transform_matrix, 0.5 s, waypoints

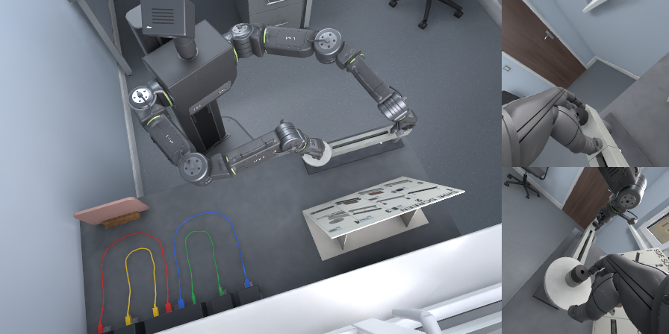R 531 150 156, 0 0 -100, 50 87 0, 37, tips 13 7 104, 12 78 105, 6 36 62, -9 34 55, -18 33 50. L 667 475 132, 0 0 -100, -40 -91 0, 37, tips 13 -8 104, 13 -78 105, 6 -37 62, -8 -34 55, -18 -33 50. Base. Camera 784 -252 1135, -33 19 -92, 62 78 -6
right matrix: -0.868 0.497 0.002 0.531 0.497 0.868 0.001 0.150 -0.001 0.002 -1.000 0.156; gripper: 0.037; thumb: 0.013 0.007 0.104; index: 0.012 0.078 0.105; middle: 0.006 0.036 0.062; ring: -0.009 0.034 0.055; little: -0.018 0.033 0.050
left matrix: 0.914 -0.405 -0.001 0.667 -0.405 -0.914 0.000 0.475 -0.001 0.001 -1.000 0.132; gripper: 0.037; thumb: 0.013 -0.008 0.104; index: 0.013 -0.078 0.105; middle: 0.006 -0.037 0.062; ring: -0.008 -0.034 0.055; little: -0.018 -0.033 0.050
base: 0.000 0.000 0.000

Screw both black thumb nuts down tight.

right matrix: -0.868 0.496 0.000 0.502 0.496 0.868 0.000 0.152 0.000 0.000 -1.000 0.157; gripper: 0.030; thumb: 0.013 0.008 0.104; index: 0.013 0.064 0.104; middle: 0.006 0.036 0.063; ring: -0.009 0.034 0.054; little: -0.018 0.033 0.049
left matrix: 0.915 -0.403 -0.001 0.638 -0.403 -0.915 0.002 0.473 -0.002 -0.002 -1.000 0.134; gripper: 0.030; thumb: 0.013 -0.007 0.104; index: 0.013 -0.064 0.105; middle: 0.006 -0.036 0.062
base: 0.000 -0.001 -0.001
